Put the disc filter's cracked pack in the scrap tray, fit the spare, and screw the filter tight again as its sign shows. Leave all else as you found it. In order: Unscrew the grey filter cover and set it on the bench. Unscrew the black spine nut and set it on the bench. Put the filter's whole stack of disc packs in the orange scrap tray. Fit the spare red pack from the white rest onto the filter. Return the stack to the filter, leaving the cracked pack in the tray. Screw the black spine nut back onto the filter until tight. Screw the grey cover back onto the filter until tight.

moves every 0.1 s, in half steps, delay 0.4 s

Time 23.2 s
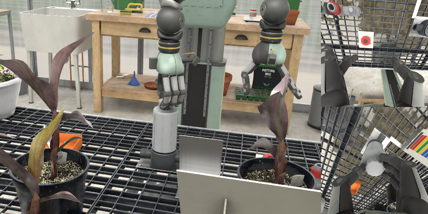C520 R507594522500600500562500421036t500474644i523518645m500527647r477519645e456497570 L577585525500600500403500523076t500548645i523405635m500454647r477405635e637484556

R500498496498384499500
R500496496498384499500
R502496496498384499500
R502498496498382499500e529468504
R503496497499382497500i500498500m500484496r500497500
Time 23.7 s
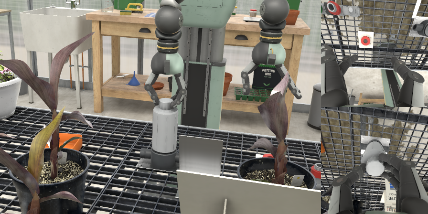C520 R507594522500600500596500529036t500474644i523518645m500528647r477519645e459489571 L577585525500600500403500523076t500548645i523405635m500454647r477405635e637484556

R504496500499382497500
R504496500498386499500e534470507
R504496502498382499500e531476505
R505496502498386499500e513496499
R505496504498388499500e502506496
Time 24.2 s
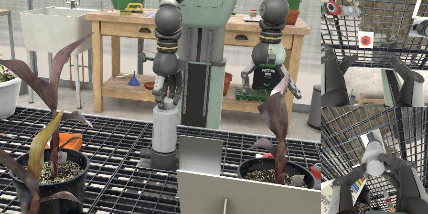C520 R507593521501600500529499596036t500475644i523517645m500529647r477519645e465481572 L577585525500600500403500523076t500548645i523405635m500454647r477405635e637484556

R503496503499390497500e503502499
R502496505501388498500e504500500
R502496505498388499500e507500499
R502496505498390499500e503502499
R499496506498386499500e499506497
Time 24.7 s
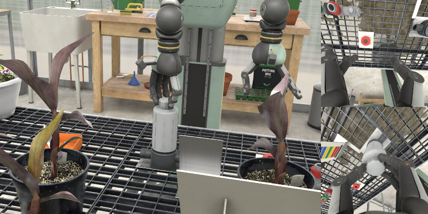C520 R507593521501600500430500572036t500475644i523516645m500529647r477519646e468477573 L577585525500600500403500523076t500548645i523405635m500454647r477405635e637484556

R498496505501388498500e498504499
R498496505501390498500e503500499
R496496505498388499500
R496496505498386499500
R494496504500392500500
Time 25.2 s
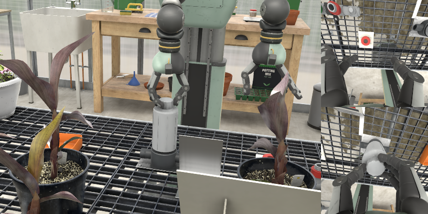C520 R508593522500600500403500474036t500475644i523516645m500528647r477519646e469477573 L577585525500600500403500523076t500548645i523405635m500454647r477405635e637484556

R495496502501408498500
R495496502501438498500e530484507
R495496502500472500500
hold
hold
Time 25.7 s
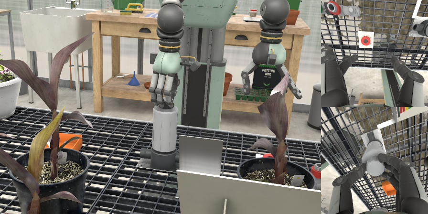C520 R508593522500600500468500405036t500475644i523516645m500528647r477519646e474472575 L577585525500600500403500523076t500548645i523405635m500454647r477405635e637484556

Rt500509498m500489498
R496496500t500503500m500497500r500499500
R494496499t500499500m500501500r500501500
R494498499500506500500i500501500
R496498500500518500500t500500499i500502500m500501500r500502500
R496498500500532500500t500500499m500502500r500502500
R498500499500560500500t500498499i500505500m500504500r500504500
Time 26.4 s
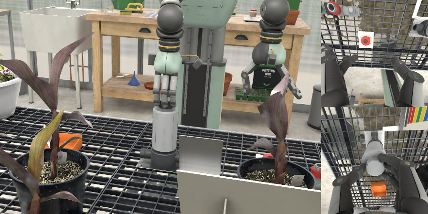C520 R508593522500600500481500402038t500473645i523516645m500529648r477519646e477470576 L577585525500600500403500523076t500548645i523405635m500454647r477405635e637484556

R500500500500584500500t500494500i500511501m500506500r500510501e458536486
R502498501500602500500t500492500i500514502m500506500r500512501e440556482
R498500504500610500500i500511501m500503499e443566481
R498500504499614502500t500498500i500507500m500500499
R500498504499618502500i500504500
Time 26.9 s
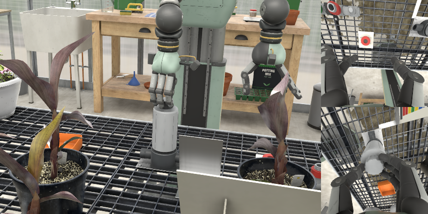C520 R507593522500600500448500414045t500469645i523520645m500532647r477522646e471474574 L577585525500600500403500523076t500548645i523405635m500454647r477405635e637484556

R500498504500618500500m500499500
R500498504500616500500r500501500
R499500502502618501500
R499500502502618501500
R497500503500616500500e493522497
